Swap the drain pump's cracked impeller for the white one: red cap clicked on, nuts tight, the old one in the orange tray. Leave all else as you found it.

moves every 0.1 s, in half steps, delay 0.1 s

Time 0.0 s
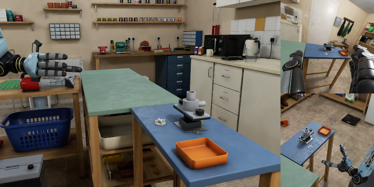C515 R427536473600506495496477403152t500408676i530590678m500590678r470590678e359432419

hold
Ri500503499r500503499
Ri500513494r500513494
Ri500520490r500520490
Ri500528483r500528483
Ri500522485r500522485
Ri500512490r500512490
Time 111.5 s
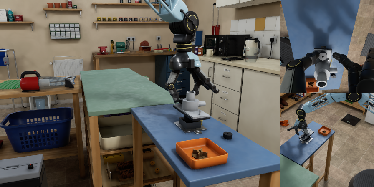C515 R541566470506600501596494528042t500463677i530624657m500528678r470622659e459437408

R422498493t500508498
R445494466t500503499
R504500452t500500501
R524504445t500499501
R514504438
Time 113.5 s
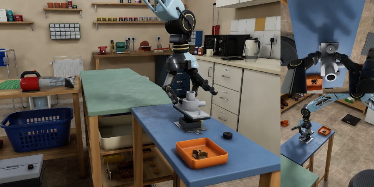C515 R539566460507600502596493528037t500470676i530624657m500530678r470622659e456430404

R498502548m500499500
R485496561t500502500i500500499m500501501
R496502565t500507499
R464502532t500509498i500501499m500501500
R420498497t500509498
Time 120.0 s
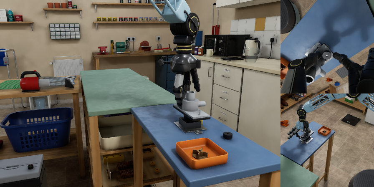C515 R538567466500600500546500589036t500469676i530625657m500528678r470623659e466435400

hold
Rt500503500m500497500r500502498
R500500497t500505500m500495500
R500500497498498501500t500505500m500495500
Rt500505500m500495500
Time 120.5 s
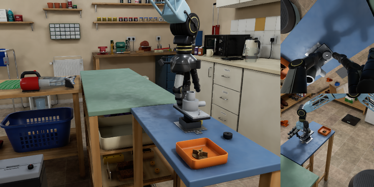C515 R538568465500600500547500588030t500472676i530625657m500525678r470622660e466435400

R500498500500500500500t500505500m500495500
R500500500500508500500t500501500m500499500
R500500500500534500500t500511496i500497503m500483494r500501499
R500500500500560500500t500522491i500493506m500467484r500498502
R500500500500572500500t500530485i500493506m500456474r500494505
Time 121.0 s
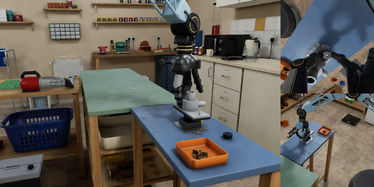C515 R538567465500600500561500580023t500476676i530624658m500522678r470621660e466436401

R498498501500576500500i500492506m500456475r500492506
R498498501500578500500t500530486i500492506r500491506
R500498500500578500500i500492506r500493505
R500498500500578500500i500492505r500492505
R500498500500574500500i500492505r500492505
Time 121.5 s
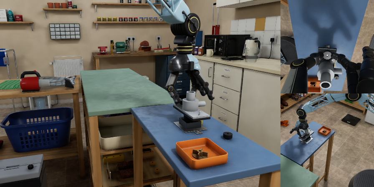C515 R538568465500600500597500523022t500476675i530612667m500522677r470610668e461437406

R500498500500548500500i500492505
Ri500492505r500495503
Ri500493504m500455475r500496502
hold
R499498496t500523490i500499500m500465483
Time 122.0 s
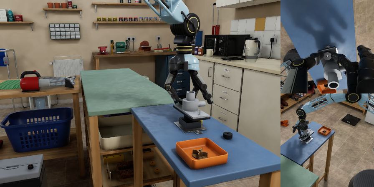C515 R538568466500600500600500496022t500477675i530600675m500522678r470600674e458437409

Rt500508497i500502499m500487496r500501499
R499498496498504501500t500499500m500500501r500502499
Rm500501500
Rt500499500
R499500496500500500500
Rt500497500m500501499
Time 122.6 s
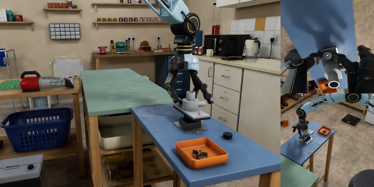C515 R538567466500600500600500494027t500474676i530602673m500525678r470602673e458437409

Rt500493500i500508495m500506499r500508496
R500496500t500488500i500514491m500510499r500515490
R500484500t500487500i500515490m500512500r500516488e491496502
R502468499500498500500t500491500i500514490r500511491
R502448496t500496500i500510492m500504500r500511491
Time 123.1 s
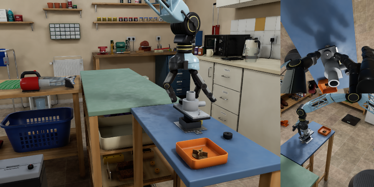C515 R538566465500600500600500494046t500465676i530613666m500534678r470612667e457437409

R510432487500498500500i500507494m500501500r500508493
R525420467500492500500r500507494
R540422443500486500500i500502498
R558446420499482498500r500508493
R568478407499480498500i500501499r500505496
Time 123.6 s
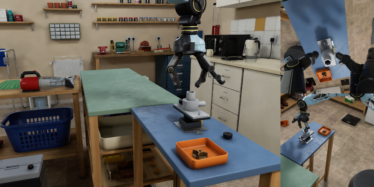C515 R543548459500600500600500501054t500461676i530624658m500538678r470620662e456428402

R571512405500480500500r500504496
R570536406500480500500r500501499
R562560412500480497500
R556576424500484497500
R543590441499488498500e548540492
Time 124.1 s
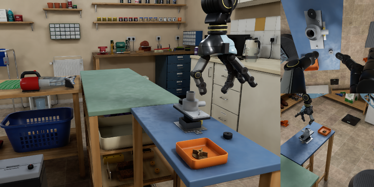C515 R560553434501600501598498519054t500461676i530624657m500538678r470625657e468427390

R534594455499490498500e543544498
R517584473e534540502
R508568484502498499500e525534504
R504548495502498499500
R502530499
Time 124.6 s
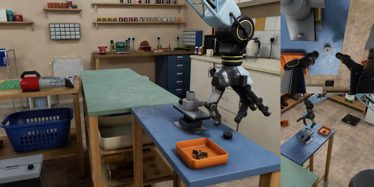C515 R568575423502600501596498527054t500461676i530624657m500538678r470625657e480438389

R500512500
hold
R499500498
hold
R500498500
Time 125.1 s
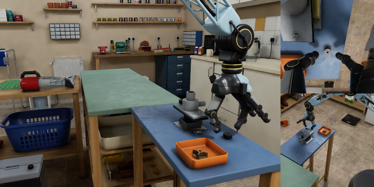C515 R568579423502600501596498528054t500461676i530624657m500538678r470625657e481440389

R499496508
R495494516
R494498515
R496504508
hold
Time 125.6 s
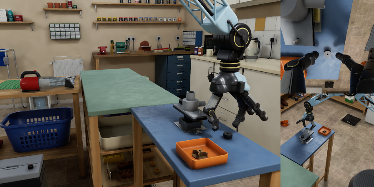C515 R567579426502600501596498528054t500461676i530624657m500538678r470625657e480440390

hold
hold
R501510502t500501500m500499500
R502522503500500497500t500505500m500495500
R501528502t500508500m500492500
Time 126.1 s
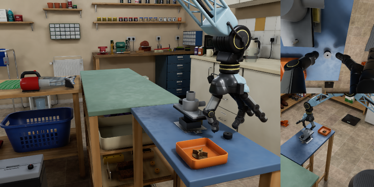C515 R567580426502600501596498528053t500461676i530624657m500537678r470625657e480441391

R500522500t500511500m500490500
R500514500t500512500m500489500
R500510500t500511500m500489500
R500504500t500503499i500499501m500495499r500499501
Rt500501500i500501500m500501500r500500499
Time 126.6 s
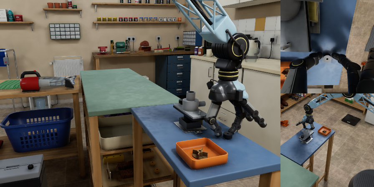C515 R567585426503600501596497528024t500475676i530624657m500523678r470625657e481444392

Rt500502500m500499500r500500499
Rt500502500i500499500m500497500r500500499
Rt500507498i500496503m500488497r500497503
Rt500501500i500501499m500499500r500501500
Rt500501500m500499500r500501500
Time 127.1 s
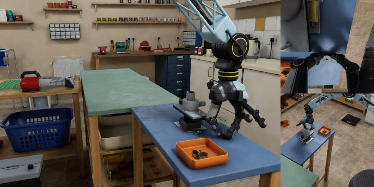C515 R567585426503600501596497528016t500478675i530619662m500517677r470623658e481444392

R500500500500502500500t500505499i500503497m500494498r500497503
R500496500t500510497i500497502m500485495r500493506
R499484498t500499501i500504497m500502501r500500499
R497468500500498500500t500502500i500505496m500499501r500501499
R488446504500494500500t500503499i500502498m500498499r500495504
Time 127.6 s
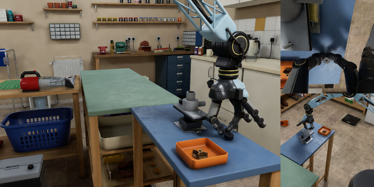C515 R567583426503600501596496527006t500483674i530618663m500512675r470621660e481443392

R476428508500488500500t500496501i500505496m500506502r500503498
R458418514500480500500i500504496
R443422520498472501500
R436440525498468501500r500502498
R438460524498470501500
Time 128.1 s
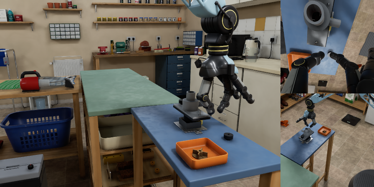C515 R556563431504600502589496546017t500479675i530624657m500519678r470624658e470426387

R447482516498474501500
R461498514500480503500r500502498
R477508509r500503497
R492512503
R500508500500498500500
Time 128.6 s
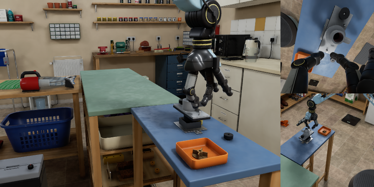C515 R547562434503600502581497558017t500478675i530625657m500519678r470622659e466422387

hold
R500500500500500500500
hold
R502502499500502500500t500498500m500503500
R514506492500506500500t500494500m500506500
R528516484500514500500t500491500m500509500
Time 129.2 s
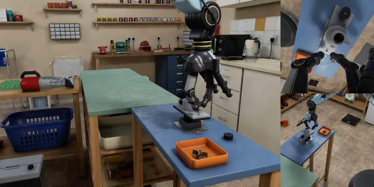C515 R547563434503600502581497559018t500478675i530625657m500520678r470622659e466423387

R549528472500522500500t500489500m500511500
R563538464500528500500t500488500m500512500
R567542463500530500500t500489500m500510500
R562544466502528499500
R551540472502522499500t500496500
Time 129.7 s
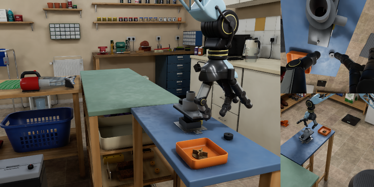C515 R560570426502600501591497541047t500464676i530625657m500534678r470622659e475431388

R536534478502518499500e522534506
R520524487
R509518496500504500500
hold
hold
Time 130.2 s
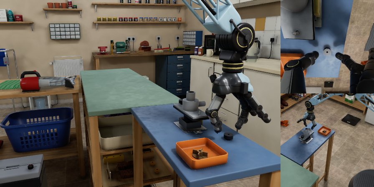C515 R568578422502600501596497528053t500461676i530625657m500537678r470622659e481440388

hold
R499512498t500501500m500498500r500502498
R499524498t500505500m500495500
R500528500t500508500m500492500
R500522500t500511500m500489500r500503497
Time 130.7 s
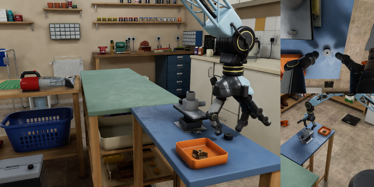C515 R568581421502600501596497528051t500461676i530625657m500536678r470622660e482441389

R500514500t500512500m500489500
R500510500t500511500m500490500
Rt500504499i500499501m500494498r500503497
Rt500499500i500501500m500499500r500504496
Rt500504498i500498502m500492497r500503497
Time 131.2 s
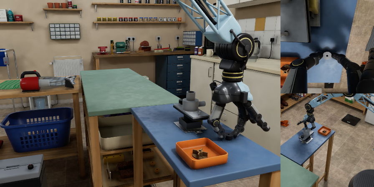C515 R569585422502600501596497528025t500475676i530625657m500523678r470621661e483443389

Rt500511497i500493506m500484495r500499500
R499500498t500515495i500490508m500479492r500495504
Ri500492507r500494505
R500500500499502498500i500495504r500495504
Ri500497502r500496502
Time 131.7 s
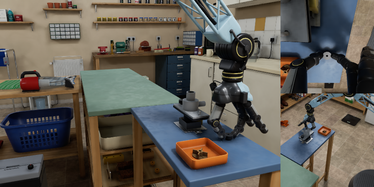C515 R568585422503600501596497528022t500476675i530612667m500521677r470612667e482443390

R500496500i500497502r500497502
R499484498i500497502r500498501
R494466502502496499500i500497502r500494503
R481446511500490500500
R467430519500484500500i500498501r500494503
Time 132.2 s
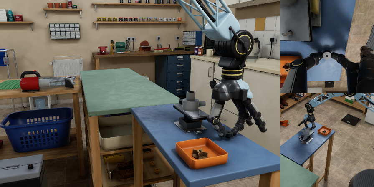C515 R568582422503600501596496528022t500476675i530608670m500521677r470607670e481441389

R449426528500478500500r500494503
R436428535500472500500i500499501r500493503
R435442536498470501500i500497502
R441458531498472501500r500495502
R453476524500478503500i500500499
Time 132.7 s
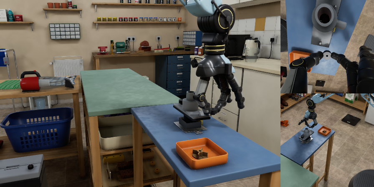C515 R553563430504600502586496550022t500476675i530605672m500521677r470596675e467424387

R464490519500484503500i500501499
R480506513498490501500i500499500
R492512506i500495502
hold
Ri500495502
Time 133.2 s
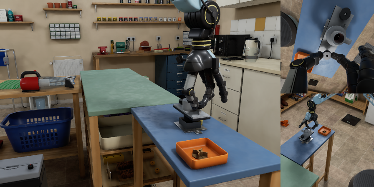C515 R547563434503600501581497559022t500476675i530601673m500521677r470595676e466422387

Ri500494502
R500500500
hold
R500502500501500502500
R501506502
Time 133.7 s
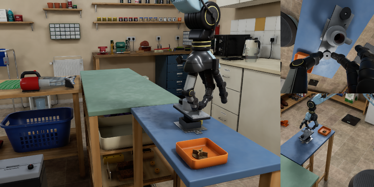C515 R547563434503600501581497559022t500476675i530594676m500521677r470594676e466423387

R503508500501500502500
R500508500
R499508498
R499508498
R500506500
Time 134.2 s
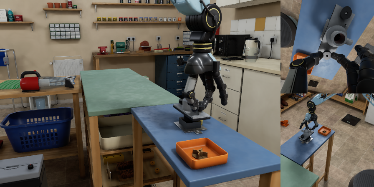C515 R547564434502600502581497559022t500476675i530594676m500521677r470594676e467424387

hold
hold
hold
R500504500500520500500
R500508500500540500500
R498510501500546500500
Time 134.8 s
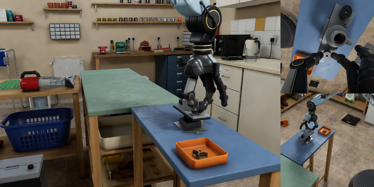C515 R547565434502600502584497554022t500476675i530594676m500521677r470594676e467424388

R500508500500544500500
R499504498500528500500
hold
hold
Rt500510497m500484495
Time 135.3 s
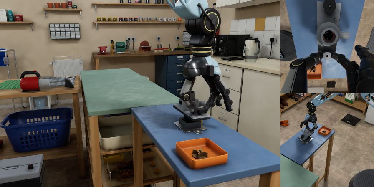C515 R547567434503600501596497527022t500476675i530594676m500521677r470594676e465426392

R498500501498500501500t500503499m500495499
R498500501498500504500t500499500m500501500
R500500500
R500498500500498503500t500499500
R504498495t500499500m500500499
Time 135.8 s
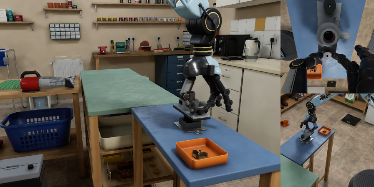C515 R547567434501600500596499527026t500475675i530594676m500523678r470594676e465426392

R531498477501500494500t500496500i500504498m500503500r500504498
R550496463502500489500t500495500m500504500
R527496490503500490500
R490498530m500502500e483500517
R479500555t500501500i500508496r500508496e480510530
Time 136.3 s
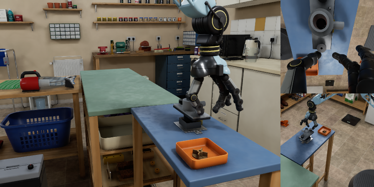C515 R553566430505600502596495527036t500468675i530598674m500527678r470598674e466426391

R486498565t500504499e485516531
R466500535t500509498
R434500499t500510498
R455496469t500505499i500506497r500506496
R500498453t500500501i500513492r500512492
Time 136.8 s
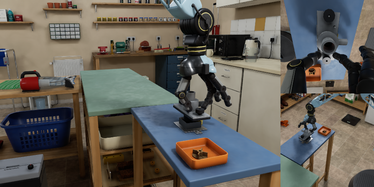C515 R541566438506600502596494528033t500471675i530605670m500527677r470605671e459423394

R513504440t500498501i500513491m500500501r500512492
R507504432m500495500r500509494
R537502465i500504497m500489498
R578502504m500489498
R552504534i500503498m500497499r500503498
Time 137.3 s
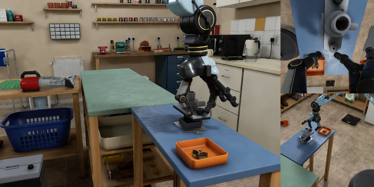C515 R546566427506600502596493528036t500470676i530619662m500530678r470619662e463421389

R497500547i500504497m500501500r500504497
R477494557r500504497
R486498565
R464502539t500507499
R433500500t500509498r500502498
